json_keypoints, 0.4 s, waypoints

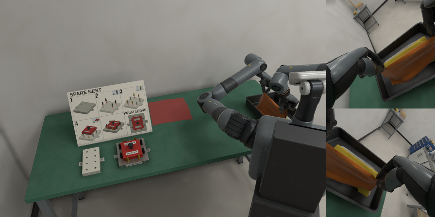R 468 34 939, -4 6 -100, 60 -79 -7, 0, tips 15 37 122, 24 50 123, 6 45 64, -14 43 56. L 619 161 954, -5 5 -100, -61 79 7, 0, tips 16 -53 121, 25 -64 124, 6 -46 64, -14 -43 56. Base. Camera -801 132 1778, 73 36 -58, 41 -91 -6
{"right": {"points": [473.3, 27.1, 1058.9, 462.3, 42.1, 939.9, 474.4, 26.2, 938.5], "thumb": [15.4, 37.5, 122.2], "index": [23.8, 50.2, 123.1], "middle": [5.6, 44.8, 63.7], "ring": [-13.5, 42.7, 56.4]}, "left": {"points": [624.6, 154.1, 1074.2, 613.1, 168.5, 955.2, 625.3, 152.7, 953.8], "thumb": [16.4, -53.2, 121.3], "index": [25.1, -64.2, 123.7], "middle": [5.6, -45.8, 64.1], "ring": [-13.6, -43.3, 56.1]}, "base": [0.0, 0.0, 0.000]}

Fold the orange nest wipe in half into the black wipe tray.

{"right": {"points": [466.2, 36.8, 1057.6, 455.3, 51.7, 938.6, 467.4, 35.9, 937.2], "thumb": [17.8, 46.3, 119.4], "index": [22.8, 42.1, 119.5], "middle": [5.6, 44.8, 63.6], "ring": [-13.4, 42.6, 56.7]}, "left": {"points": [617.6, 163.9, 1073.2, 606.1, 178.1, 954.2, 618.3, 162.4, 952.8], "thumb": [18.7, -60.4, 118.3], "index": [24.3, -56.6, 121.4], "middle": [5.6, -45.2, 63.4], "ring": [-13.4, -43.4, 56.1]}}
